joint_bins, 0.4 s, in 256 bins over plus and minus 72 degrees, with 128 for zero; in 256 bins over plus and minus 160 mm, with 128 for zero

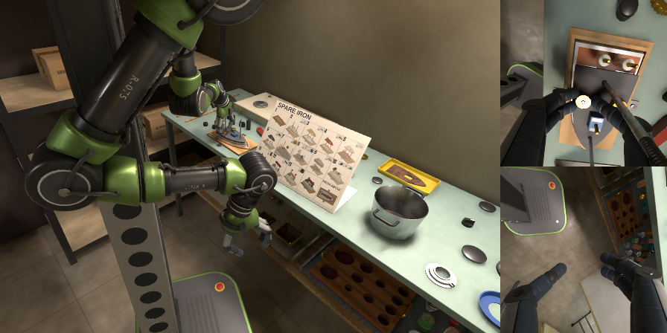R joints -3 -48 130 0 -104 1, 161 -217 152, 31 1 -95, 95 4 31, 49, tips 0 -34 146, 12 32 147, -12 32 147. L joints 64 -5 86 28 -51 134, 286 552 54, -2 -2 -100, 87 49 -2, 18, tips 0 19 144, 12 -15 146, -12 -17 146. Torso joints 827. Base. Camera -28 -694 775, 28 76 -59, 95 -31 4

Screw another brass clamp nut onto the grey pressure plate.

128 128 128 128 128 128 100 128 128 128 128 128 128 128 128 128 123 127 130 103 136 169 32 128 130 129 128 131 128 128 131 128 128 128 128 128
